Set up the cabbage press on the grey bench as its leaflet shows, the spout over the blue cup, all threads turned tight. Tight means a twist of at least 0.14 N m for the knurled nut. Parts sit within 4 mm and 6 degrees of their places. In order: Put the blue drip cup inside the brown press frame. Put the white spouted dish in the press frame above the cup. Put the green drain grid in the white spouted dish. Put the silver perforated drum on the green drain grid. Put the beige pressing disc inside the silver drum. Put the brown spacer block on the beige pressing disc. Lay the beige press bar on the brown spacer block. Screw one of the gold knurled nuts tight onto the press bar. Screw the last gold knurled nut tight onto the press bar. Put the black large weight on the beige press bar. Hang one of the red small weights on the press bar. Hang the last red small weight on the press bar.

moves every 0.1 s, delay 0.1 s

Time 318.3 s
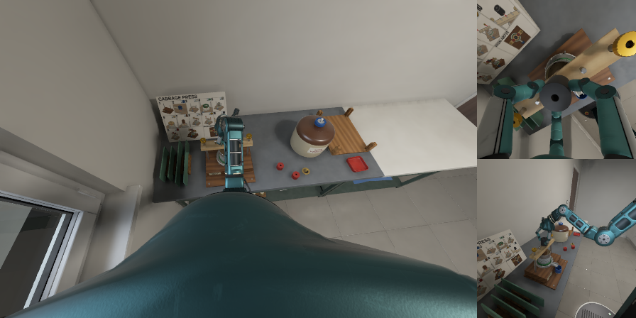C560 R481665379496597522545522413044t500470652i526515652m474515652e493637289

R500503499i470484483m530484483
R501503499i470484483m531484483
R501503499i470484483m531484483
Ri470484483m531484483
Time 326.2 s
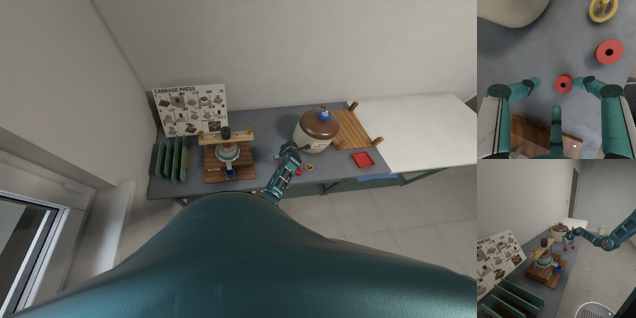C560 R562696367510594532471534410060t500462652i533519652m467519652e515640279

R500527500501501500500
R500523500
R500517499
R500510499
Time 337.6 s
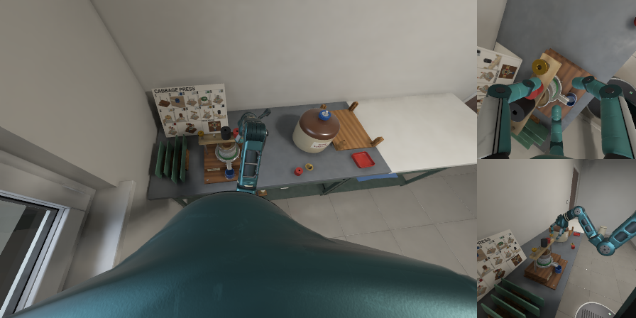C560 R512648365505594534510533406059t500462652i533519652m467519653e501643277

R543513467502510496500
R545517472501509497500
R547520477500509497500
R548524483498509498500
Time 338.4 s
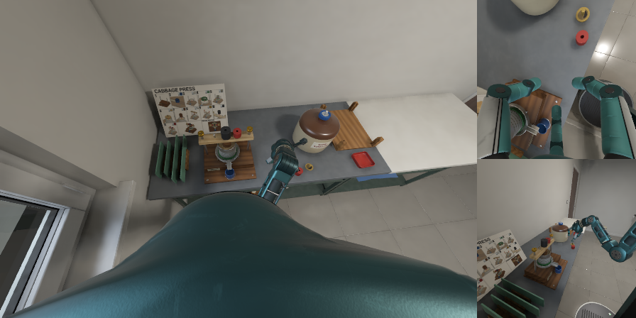C560 R550665347517594530488532406059t500462652i533519652m467519653e506645265

R546534506495506503500
R545534508495506504500
R544534508495506504500
R541533508495506504500
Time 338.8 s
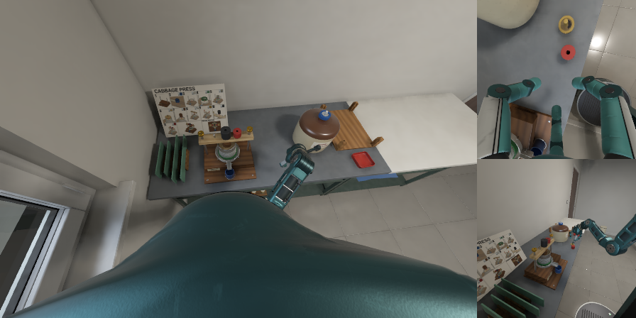C560 R569680349514597521478524405059t500462652i533519652m467519653e516641273

R537531507496505503500
R527524505497503502500
R517517503499502501500
R508509502
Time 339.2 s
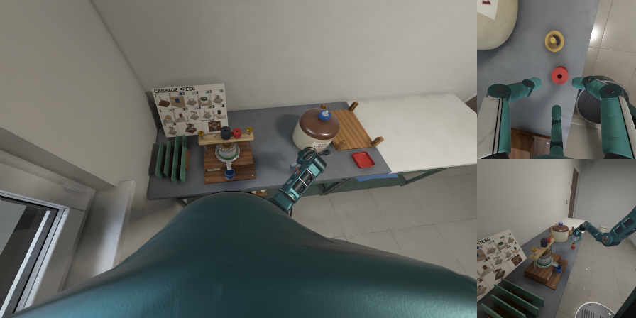C560 R582691351510598515471517406059t500462652i533519652m467519653e525636279

R503504501500501500500
R500501501
hold
hold
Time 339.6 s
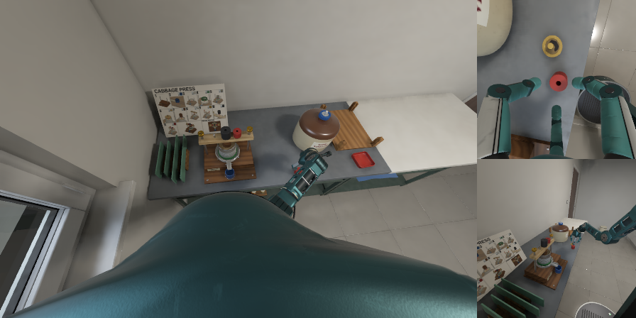C560 R584693352510598515470517406059t500462652i533519652m467519653e526635280

hold
R500510500
R500521501
R499528501
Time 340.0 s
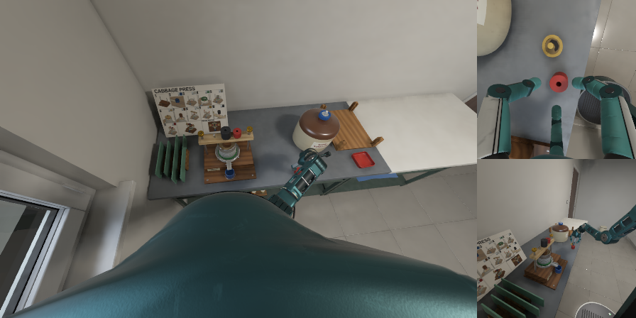C560 R584697352510598515470517406059t500462652i533519652m467519653e527635281

R500527501500499500500
R500522501
R500516500500500500500
R500509500
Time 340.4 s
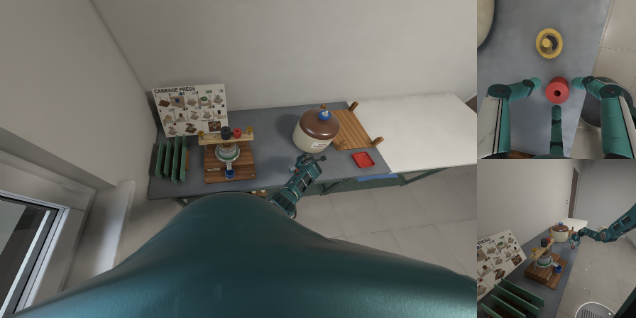C560 R584707352509599514471516406059t500462652i533519652m467519653e528633283

R500504500
hold
hold
Rt500502500i498499500m503498500
Rt500504500i496498500m505497500
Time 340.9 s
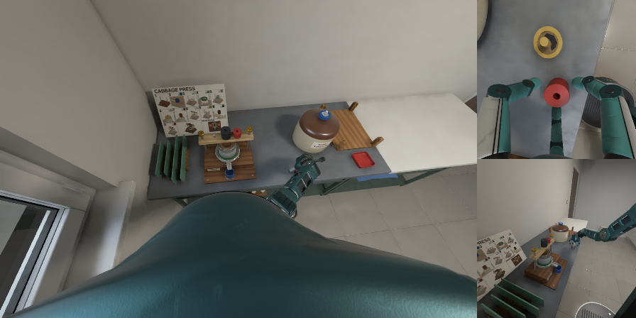C560 R584708352509598515470517406059t500462652i533519652m467519653e529632283

Rt500504500
Rt500504500i496498500m505497500
Rt500504500i496498500m505497500
Rt500504500i496498500m505497500
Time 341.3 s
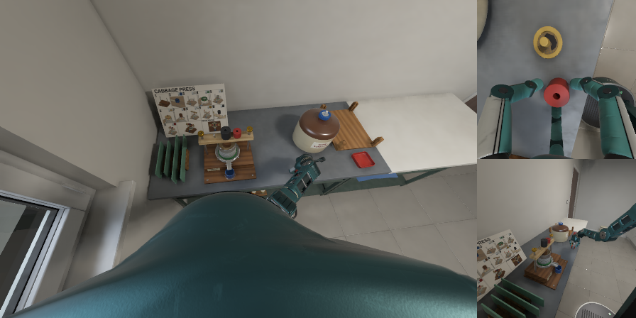C560 R584708352509598515470517406050t500467652i529517652m472516653e529632283

Rt500504500i496498500m505497500
Rt500504500i496498500m505497500
Rt500504500i496498500m500500499
Rt500504500i501500500m500500499
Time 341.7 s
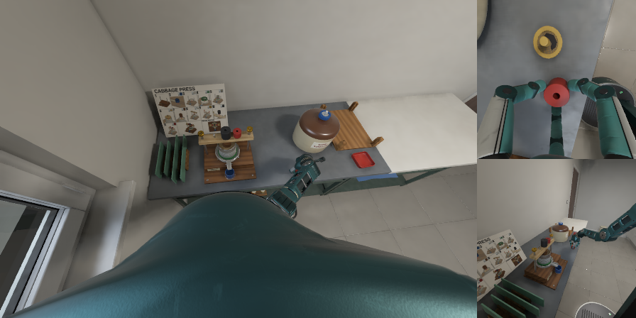C560 R584708352509599514471517406039t500472652i525515653m476514653e529632283

Rt500503499i495497498m507496497
Rt500507497i489494495m514492495
R500498499t500509496i485491494m517490493
R500491499
R501483500t500510496i484491493m516491493
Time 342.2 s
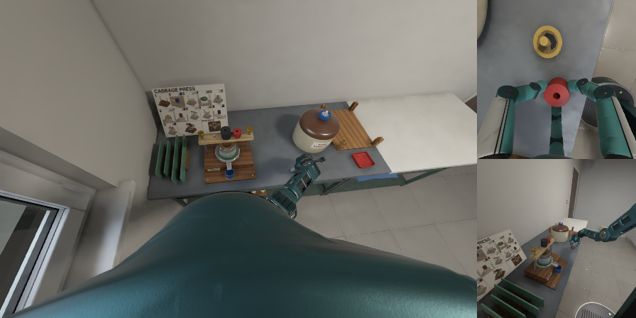C560 R584707351509599514471516406037t500474652i524514652m478513652e528633282

R501479501t500511495i483490492m518490491
R500482500t500513495i481489491m520489491
R499488500i480489491m521489490
R499493500t500513495
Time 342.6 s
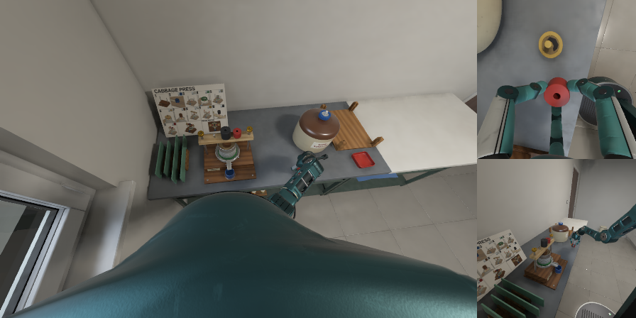C560 R584700352509598515470517406036t500474652i524514652m478513652e527634281

hold
hold
R495489501500498500500
R488479502500495500500
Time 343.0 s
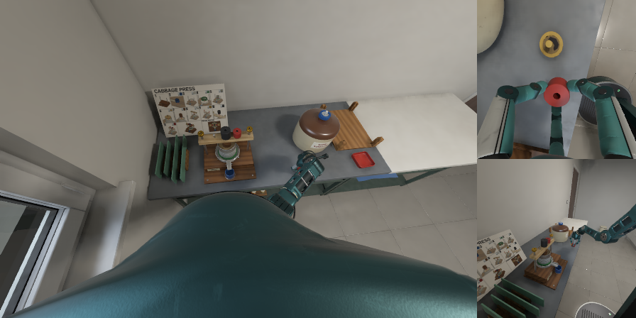C560 R583699352509599514471516406036t500474652i524514652m478513652e526635281

R476470505500490500500
R465467506500485500500
R459464509500481500500
R457465509499480500500
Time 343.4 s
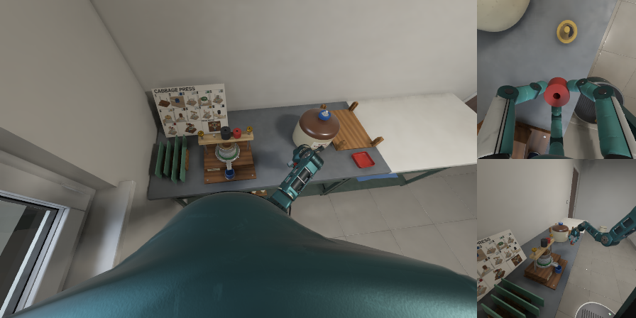C560 R571686354507598516490517402036t500474652i524514652m478513652e521638279

R456465509499480500500
R455466509499480501500
R455466509499480501500
R456466510500480500500
